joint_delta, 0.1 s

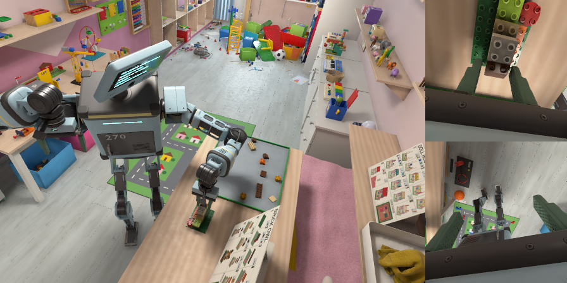R joints 141 34 -77 97 -59 115 -108, 399 -164 426, 0 0 -100, 0 -100 0, 110. L joints 75 61 -56 111 76 -97 13, 448 341 74, 1 -1 -100, -51 -86 0, 44. Torso joints 458. Base. Camera 1150 167 1081, -73 19 -65, 19 98 8

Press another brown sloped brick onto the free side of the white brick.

R500500500501500500500500 L519503512507519475505500 B500500500
